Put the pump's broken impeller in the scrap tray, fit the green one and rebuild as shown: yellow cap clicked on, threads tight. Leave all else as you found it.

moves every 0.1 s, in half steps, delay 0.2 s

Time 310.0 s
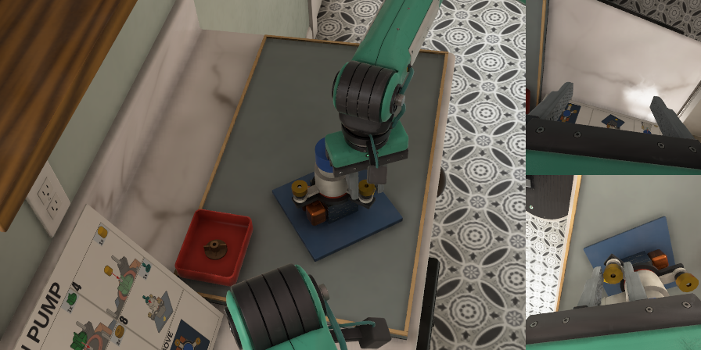C551 R521720417500600500410500457030e568663497 L490696326500600499487499401110e527660243

R502498500500386500500e496500496
R502498500500410500500 Le498508502
R504500500500440500470
R504500498500470500500
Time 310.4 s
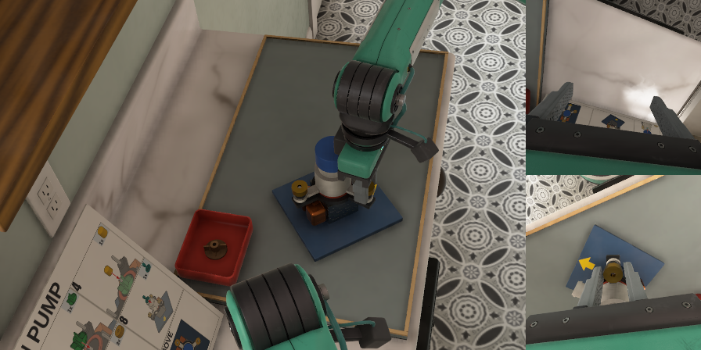C551 R521720417500600500474500403030e568664497 L490696326500600499487499401110e527660243

R502498498500490500500
hold
R502498500500508500500
R502498500500548500500
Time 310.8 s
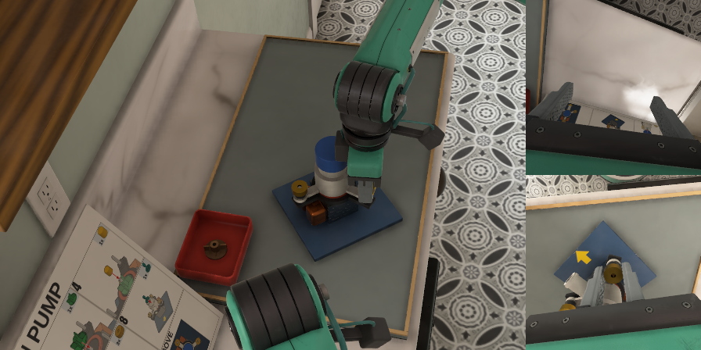C551 R521720417500600500482500402025e568664497 L490696326500600499487499401110e527661243

R502498500500590500500e498498498
R502498500500610500500
R502498500500612500500
R502498500500614500500e496498498
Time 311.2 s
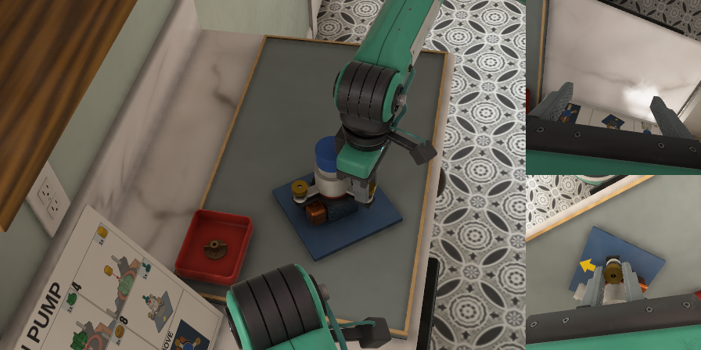C551 R521720417500600500433500426025e568664497 L490696326500600499487499401110e527661243

R502498500500614498500
R502498498500612498500
R502498498500612500500
R502498500502612500500e496496496 Le498502504
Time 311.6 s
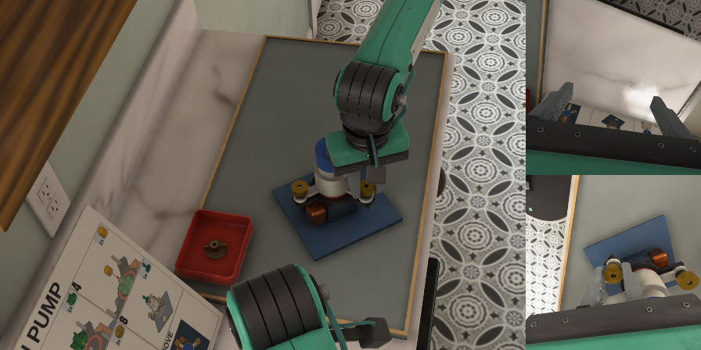C551 R521720417500600500400500502025e568664497 L490696326500600499487499401110e527660243

R502498500502614498500
R502498500500614498500
R502498498500612500500
R502498500500612500500e498494498
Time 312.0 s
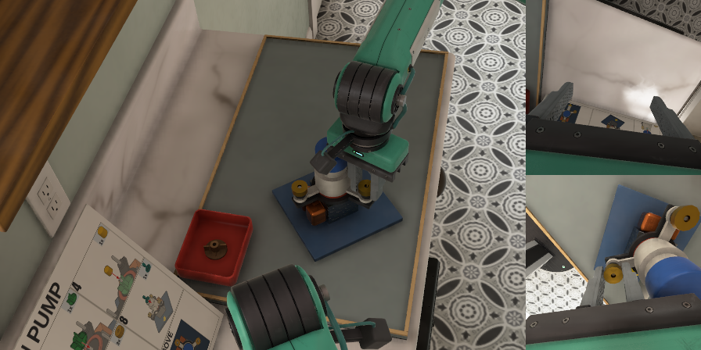C551 R521720417500600500435500576025e568664497 L490696326500600499487499401110e527661243

R502498500500614500500
R502498500500612500500
R502498500500612500500
R502498500502614500500
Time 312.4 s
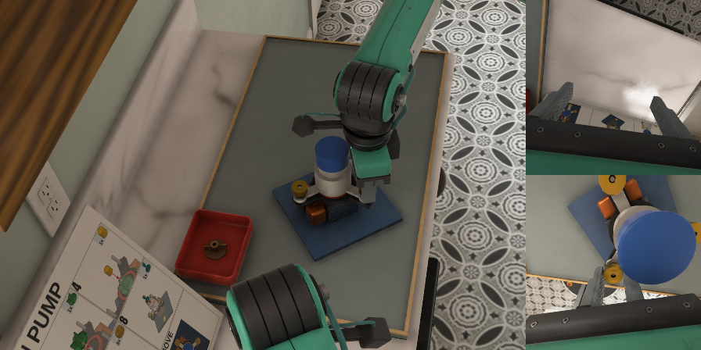C551 R521720417500600500514500599025e568664497 L490696326500600499487499401110e527660243

R502498500502614500500e496496496
R502498500502614500500
R502498500502612498500
R502498500500612498500
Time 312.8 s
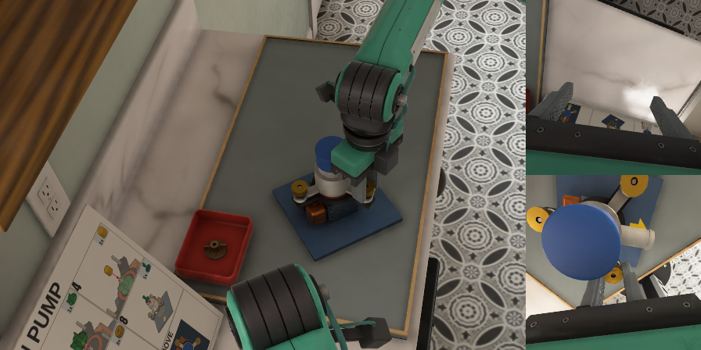C551 R521720417499600500584501554025e568663497 L490696326500600499487499401110e527661243

R502498500500606500500e496498496
R502498500500566500500 Le498506502
R502498500500524498500
hold
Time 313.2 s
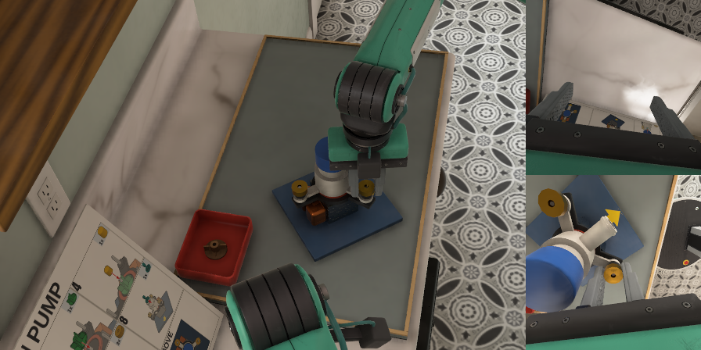C551 R521720417500600500599500486025e568663497 L490696326500600499487499401110e527660243

hold
R502498500500500500510
R502498500500500500505
hold
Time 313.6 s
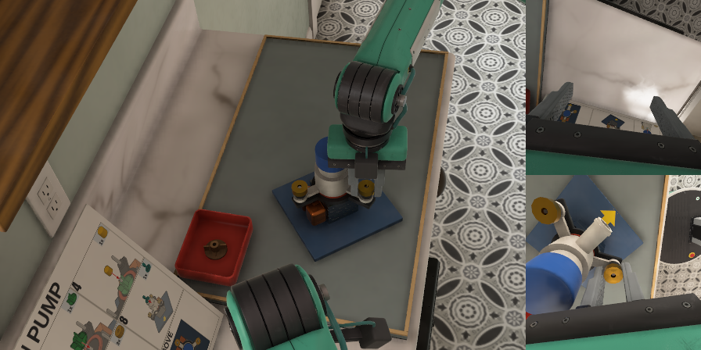C551 R521720417500600500599500486031e568664497 L490696326500600499487499401110e527661243

hold
R502498500500492500500
R502498500500450500500
R502498500500404500500e498498498
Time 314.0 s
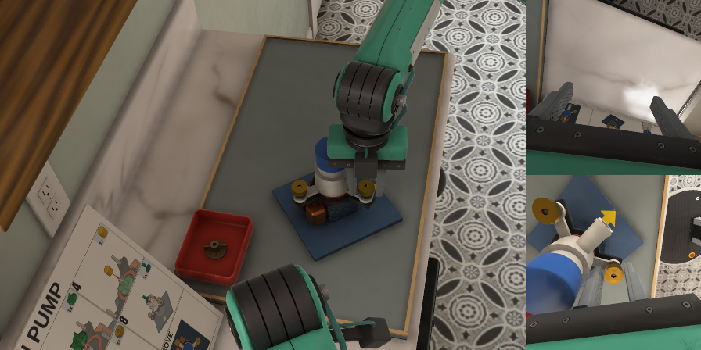C551 R521720417500600500599500488030e568664497 L490696326500600499487499401110e527661243

R502500498500384500500
R502498498500382500500
R502498500500382500500e496500496
R502498500500380502500
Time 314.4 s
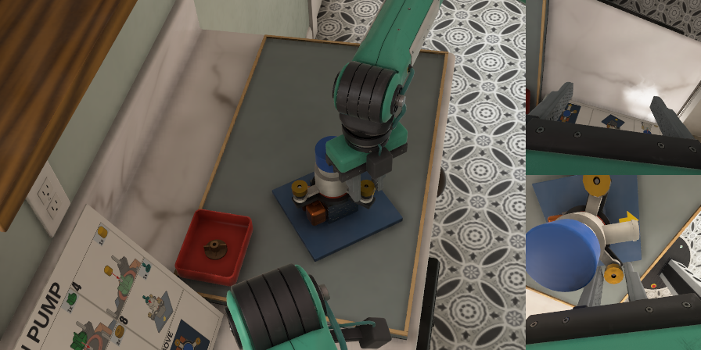C551 R521720417500600500579500562030e568664497 L490696326500600499487499401110e527661243

R502498500498380502500
R504500500498380500500e500502498
R504500500500380500500
R502498500500380500500
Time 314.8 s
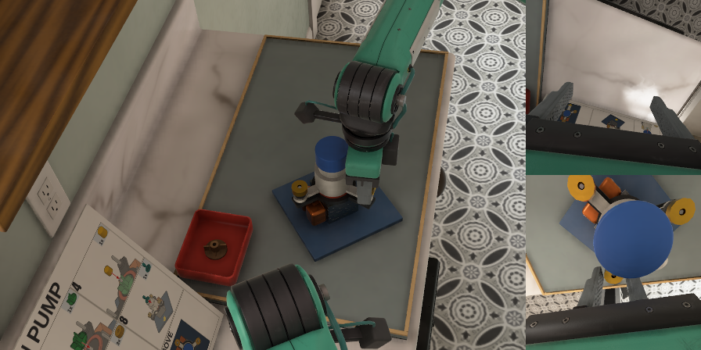C551 R521720417500600500500500600030e568664497 L490696326500600499487499401110e527661243

R502496498500380500500e496498496
R502498500500382500500
R502498500498382500500
R502498500498380500500
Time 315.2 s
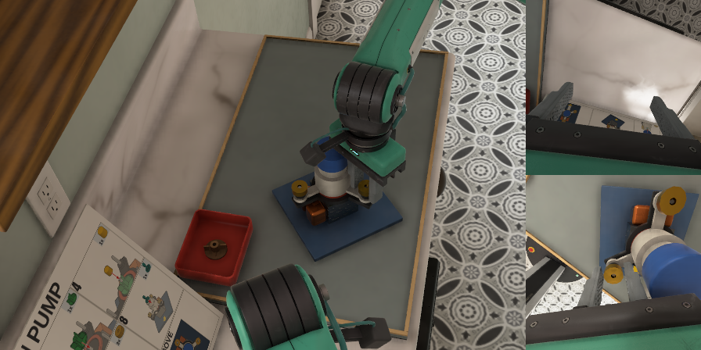C551 R521720417500600500422500563030e567663497 L490696326500600499487499401110e527661243

R502498500500380502500e498498498
R502500500500382500500
R502498500500382500500
R502498500498380500500e498502498
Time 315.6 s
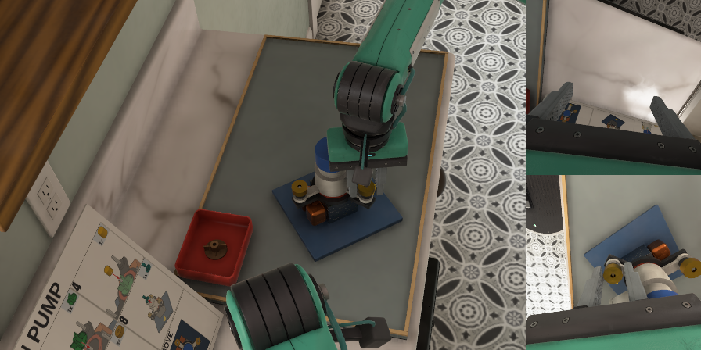C551 R521720417500600500402500478030e568664497 L490696326500600499487499401110e527661243

R502498500498380500500
R504500500500386500500
R504500500500410500500
R502498498500440500470e496496498
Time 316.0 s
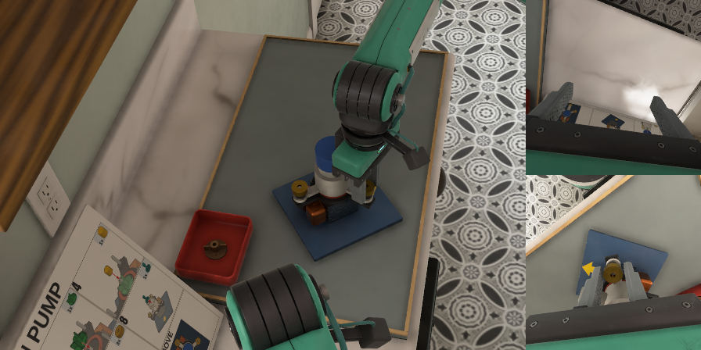C551 R521720417500600500455500411030e568664497 L490696326500600499487499401110e527661243

R502498498500470500500
R502498500500490500500
hold
R502498500500508500500
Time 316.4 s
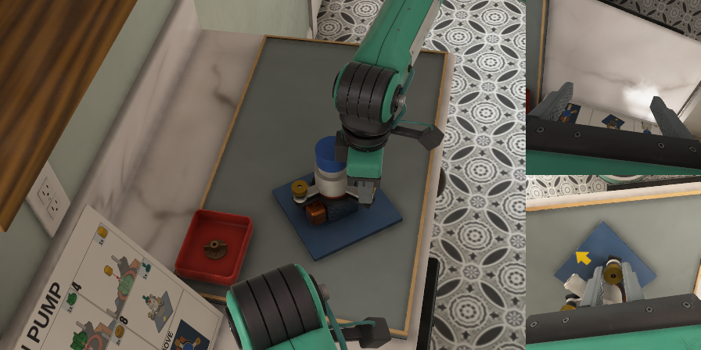C551 R521720417500600500482500402025e568664497 L490696326500600499487499401110e527661243

R502498500500548500500
R502498500502590500500
R502498500502610500500
R502498500502612500500e496496498
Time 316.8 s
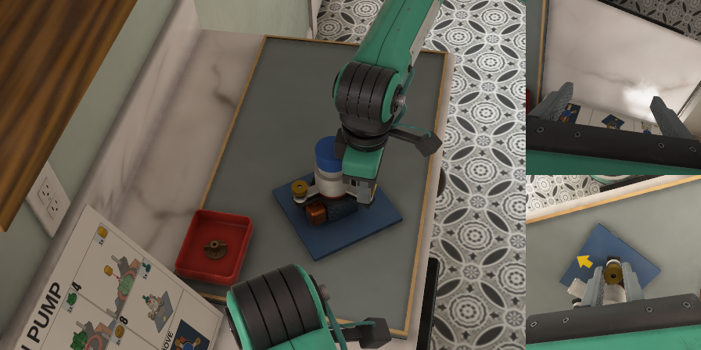C551 R521720417500600500450500413025e568664497 L490696326500600499487499401110e527661243

R502498500502612500500
R502498500502612500500
R502498500502612500500e496500498
R502498500500614498500
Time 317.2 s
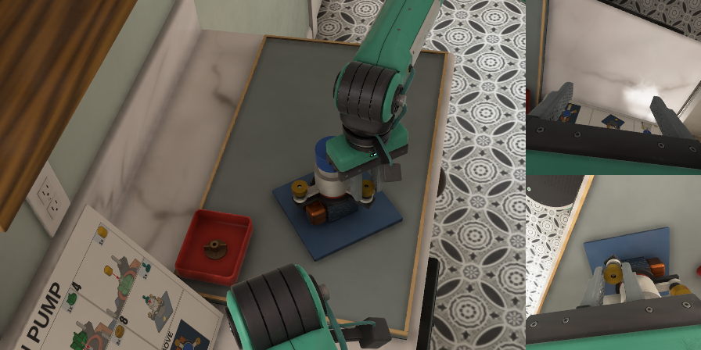C551 R521720417500600500402500480025e568664497 L490696326500600499487499401110e527661243

R502498500500614498500
R502498500502614498500e494498498
R502498500502614498500
R502498500500612500500
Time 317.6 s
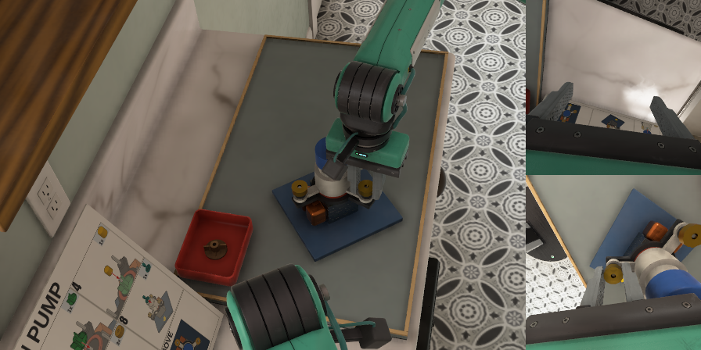C551 R521720417500600500421500561025e568664497 L490696326500600499487499401110e527661243

R502498500500612500500e496500498
R502498500500614500500
R502498500500614500500
R502498500500612500500e496498496
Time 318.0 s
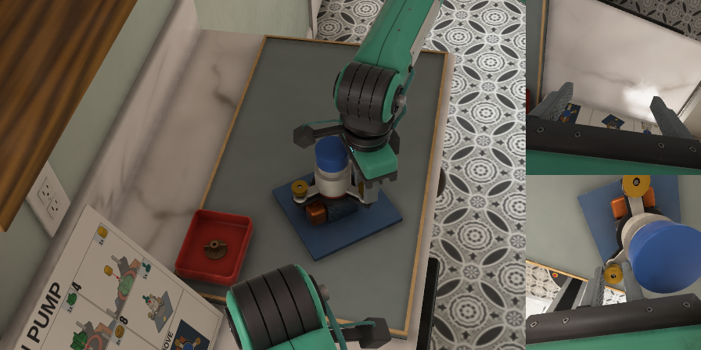C551 R521720417500600500493500600025e568664497 L490696326500600499487499401110e527661243

R502498500502612500500
R502498500502614500500
R502498500500614498500e496500496 Le498502504
R502498500500612498500
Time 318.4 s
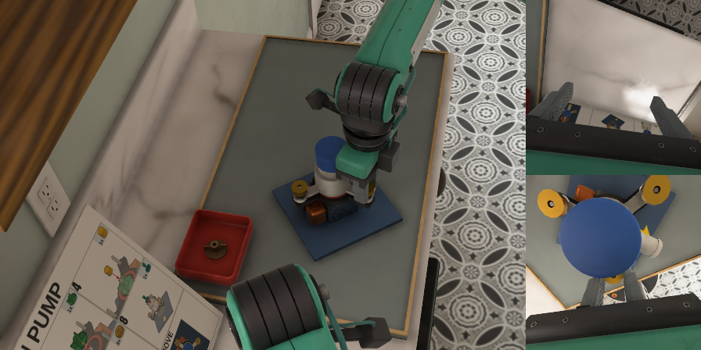C551 R521720417499600500570501571025e568664497 L490696326500600499487499401110e527661243

R502498500502612498500
R502498500502606498500
R502498500502566500500
R502498500500524500500
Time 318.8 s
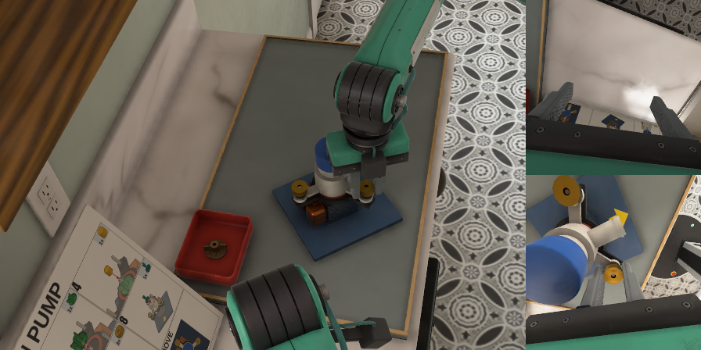C551 R521720417500600500600500496025e568664497 L490696326500600499487499401110e527661243

hold
hold
R502498500500500500510
R502498500500500500505
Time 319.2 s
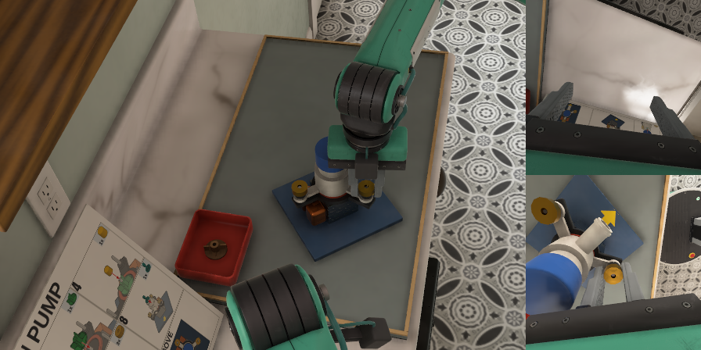C551 R521720417500600500599500486025e568664497 L490696326500600499487499401110e527661243

hold
hold
R502498498500492500500
R502498498500450500500e496494496
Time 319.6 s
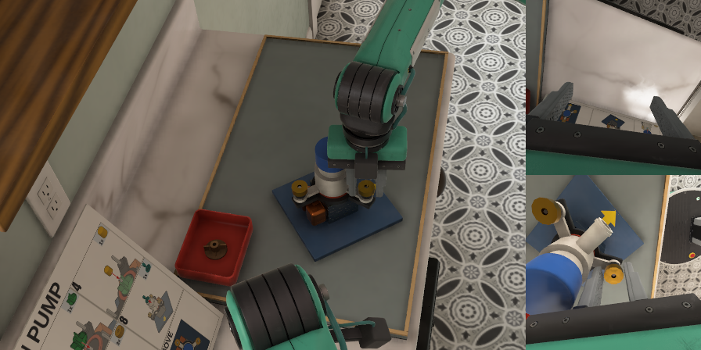C551 R521720417500600500599500486030e568664497 L490696326500600499487499401110e527661243

R502498500500406500500
R502498500500384500500
R502500500500380500500
R502498500500380500500e496500498
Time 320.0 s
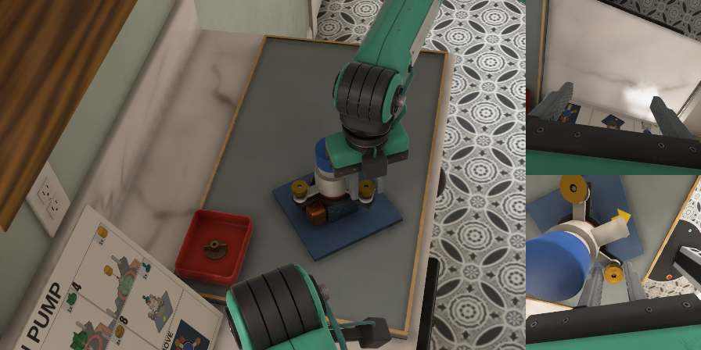C551 R521720417500600500590500543030e568664497 L490696326500600499487499401110e527660243

R502498500500382500500
R502498500498382500500
R504500500498380500500e498500500
R502498500500380502500
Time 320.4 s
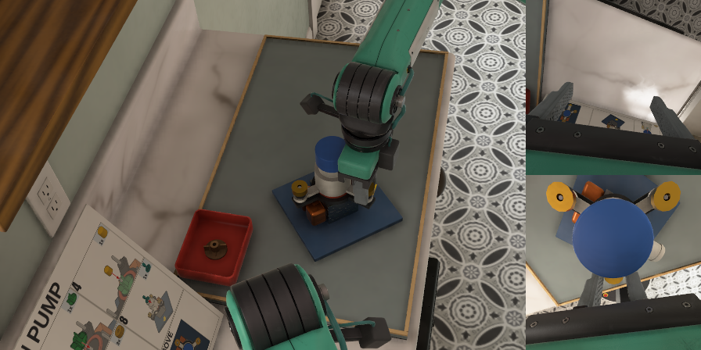C551 R521720417500600500523500597030e568664497 L490696326500600499487499401110e527660243

R502498498500382502500
R502498498498382500500
R502498500498380500500e498498500
R502498502500380500500
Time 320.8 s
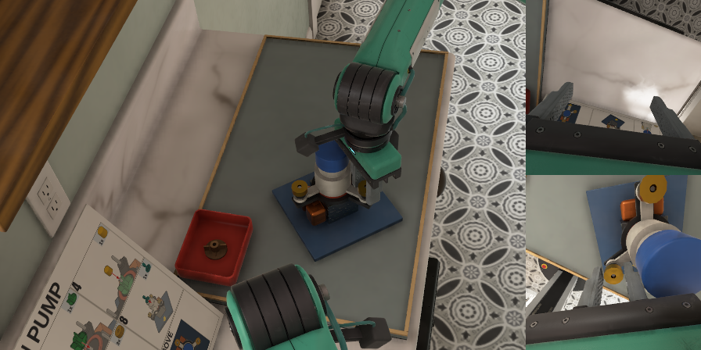C551 R521720417500600500438500579030e568664497 L490696326500600499487499401110e527660243

R504498500500380500500
R502498498498380500500
R502498500498382500500e498500500
R502498500500382500500
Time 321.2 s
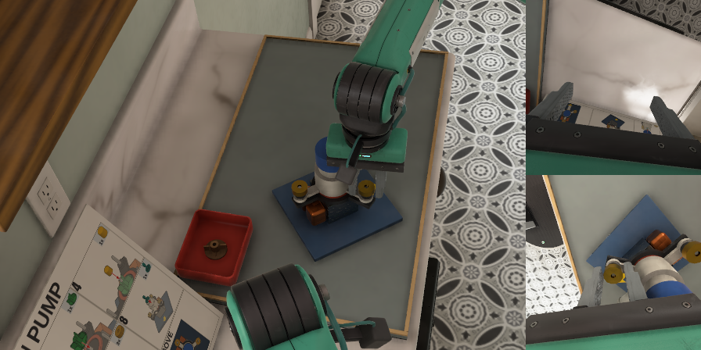C551 R521720417500600500400500500030e568664497 L490696326500600499487499401110e527660243

R502498500500380502500
R502500500500380500500e496500500
R502500500500386500500
R502498498500410500500
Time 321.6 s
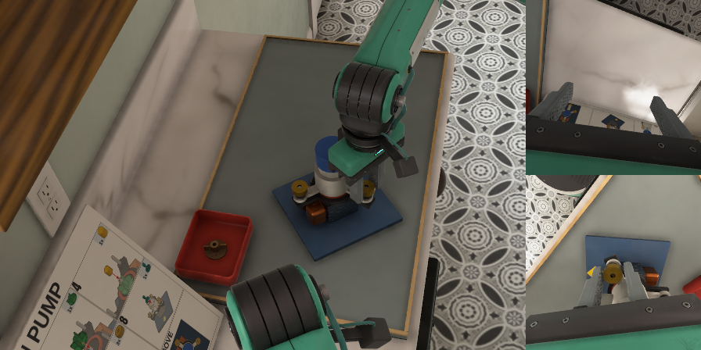C551 R521720417500600500446500416030e568664497 L490696326500600499487499401110e527660243

R504498500500440500470
R502498500500470500500
R502498500500490500500
hold
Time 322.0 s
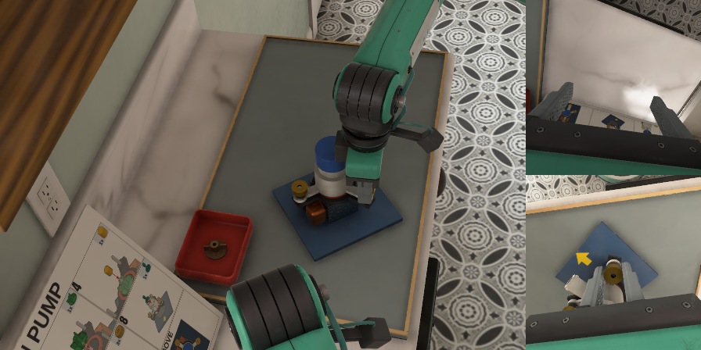C551 R521720417500600500482500402024e568664497 L490696326500600499487499401110e527660243

R502498500500508500500
R502498500500550500500e498496500
R502498500500596500500
R502498500500616500500
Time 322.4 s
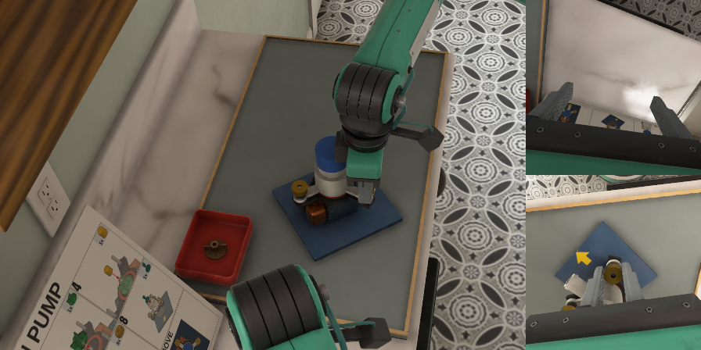C551 R521720417500600500458500409024e568664497 L490696326500600499487499401110e527660243

R502498500500618500500e496500500
R502498500500620500500
R502498498500620500500
R502498498502620500500e494500498
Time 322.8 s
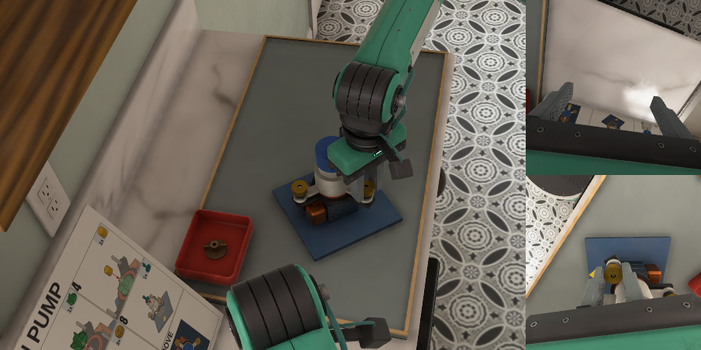C551 R521720417500600500403500476024e568664497 L490696326500600499487499401110e527660243

R502498498502620500500
R502498498500618500500
R502498500500618500500e496498500
R502498500500620500500
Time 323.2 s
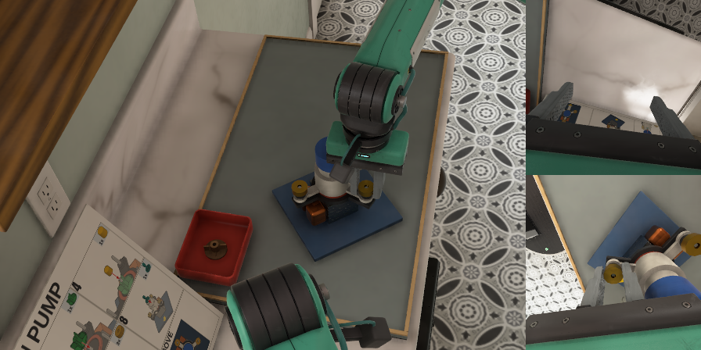C551 R521720417500600500414500551024e568664497 L490696326500600499487499401110e527660243

R502498500500620500500
R502498500500620500500e496500498
R502498500500620500500
R502498500500620498500
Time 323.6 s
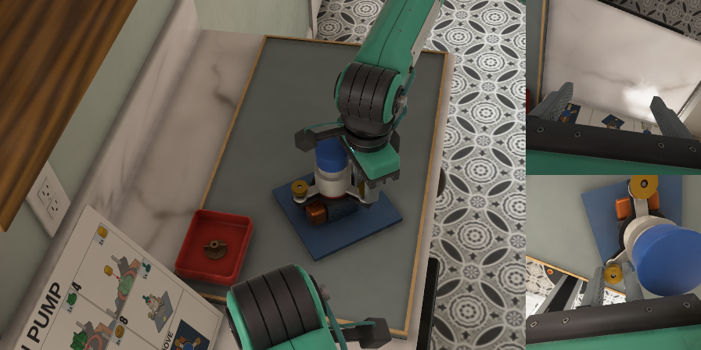C551 R521720417500600500487500599024e568664497 L490696326500600499487499401110e527660243

R502498500500618498500e496500498
R502498500500618500500
R502498500502618500500
R502498500502612500500
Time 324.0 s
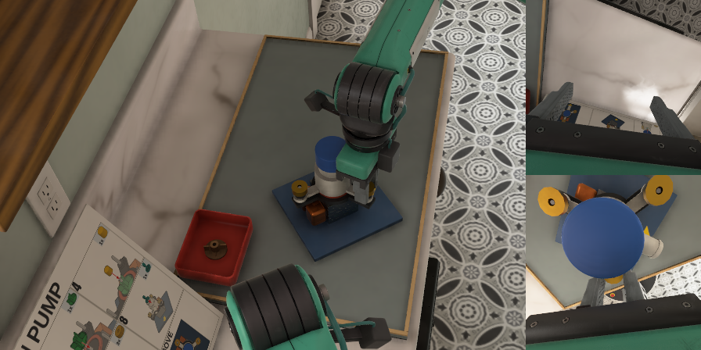C551 R521720417500600500569500572024e568664497 L490696326500600499487499401110e527660243

R502498500502596500500
R502498500500558500500e496494498
R502498500500522500500
hold
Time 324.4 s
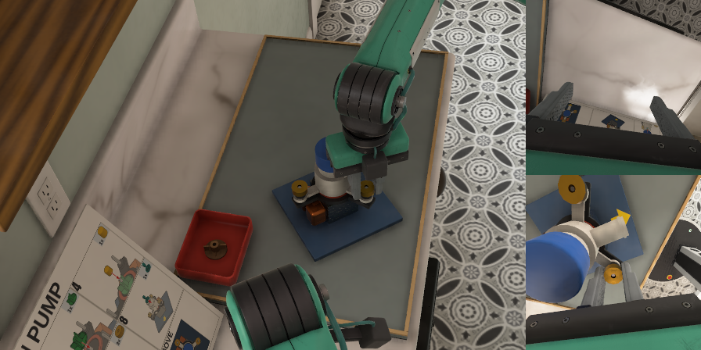C551 R521720417500600500599500514023e568664497 L490696326500600499487499401110e527660243

hold
R502498500500518500500
R502498500500538500500
R502498500500546500500
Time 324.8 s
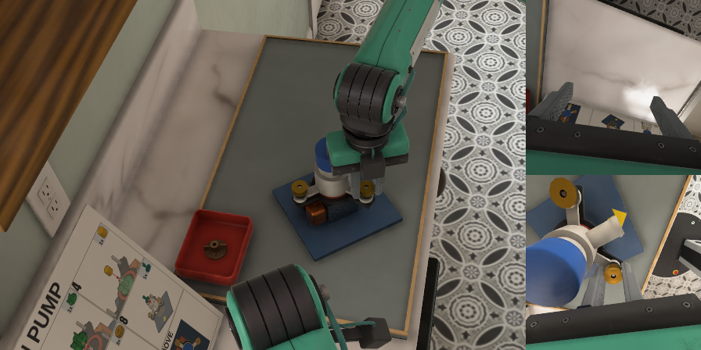C551 R521720417500600500600500507023e568664497 L490696326500600499487499401110e527660243

R502498500500542500500
R502498498500526500500
R502498498500512500500
hold
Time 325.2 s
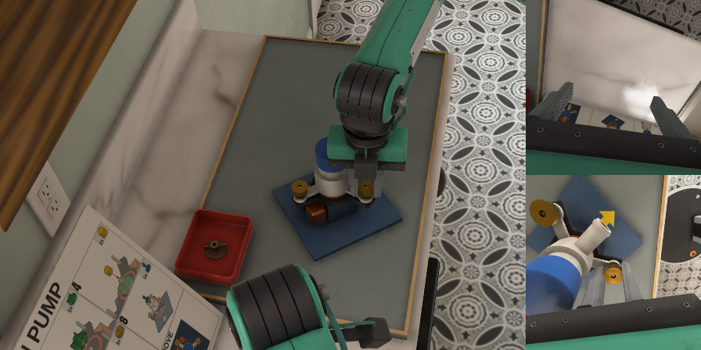C551 R521720417500600500598500481023e568664497 L490696326500600499487499401110e527660243

hold
R502498500500502500510
R502498500500500500507
hold
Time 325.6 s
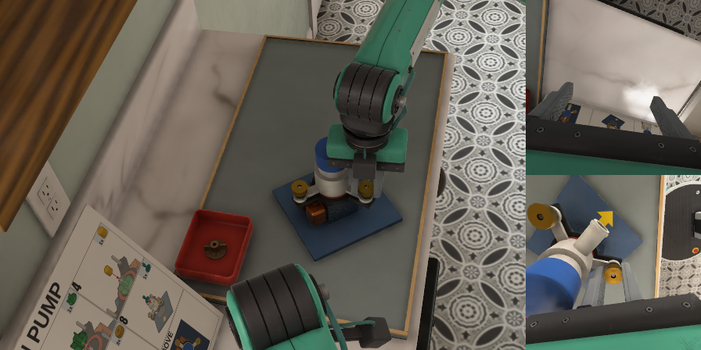C551 R521720417500600500598500479027e568664497 L490696326500600499487499401110e527660243

hold
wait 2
R502478498
R502454498
R502428500e498462496
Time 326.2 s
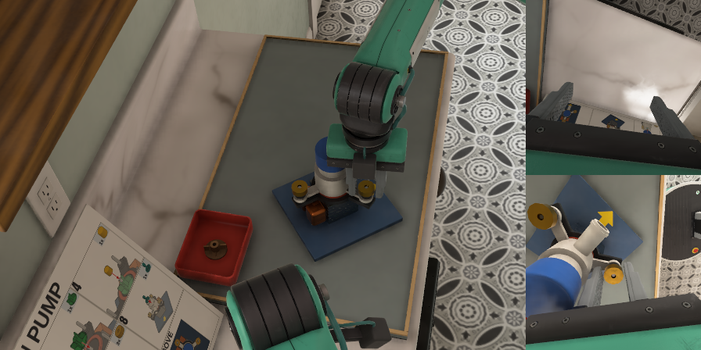C551 R521717417500600500598500479030e568664497 L490696326500600499487499401110e527660243

R504408502
R512392508
R520390516500502500540
R532406528500500500540
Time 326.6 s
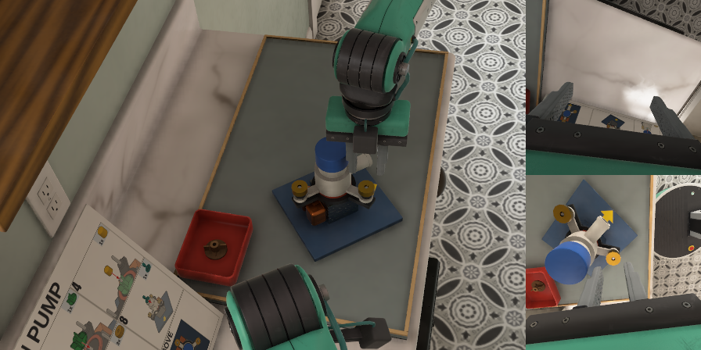C551 R522697418500600500598500479031e569655497 L490696326500600499487499401110e527661243

R539426533500500500540
R532450528502500498540e532470520
R522470518502500498529e524464510
R510486506e512478504
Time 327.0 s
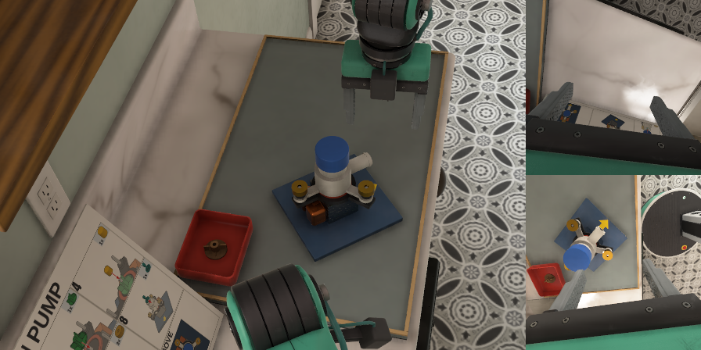C551 R528684423500600500598500479101e576647501 L490696326500600499487499401110e527660243

R504496500500500500500
hold
R502498500
hold
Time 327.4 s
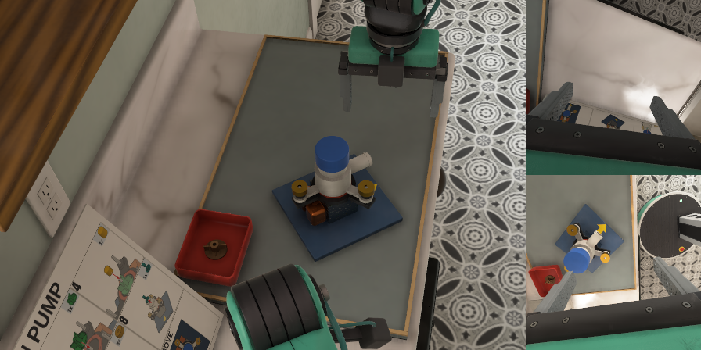C551 R530682424500600500598500479110e578644502 L490696326500600499487499401110e527661243

hold
hold
hold
hold
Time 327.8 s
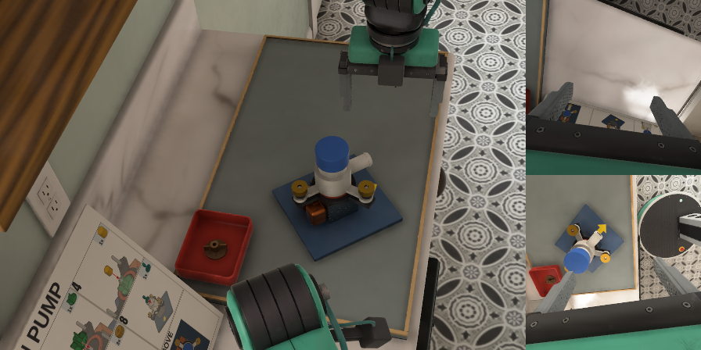C551 R530682424500600500598500479110e578644502 L490696326500600499487499401110e527661243

hold
hold
hold
hold
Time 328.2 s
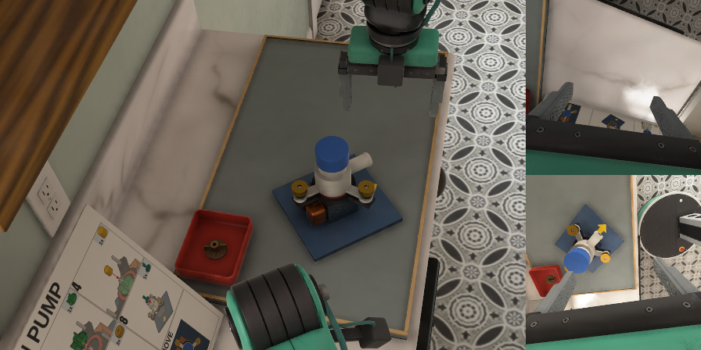C551 R530682424500600500598500479110e578644502 L490696326500600499487499401110e527661243

done
